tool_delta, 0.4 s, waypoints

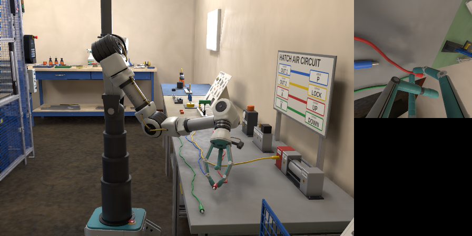R 143 491 1087, -16 76 -63, -18 -65 -74, 33, tips 0 53 154, 8 1 200, -8 1 200. Base. Camera 545, 0 23 97, 100 -1 0

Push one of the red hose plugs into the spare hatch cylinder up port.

R526467460504526469512t500500501i476494490m525495490 B500500500
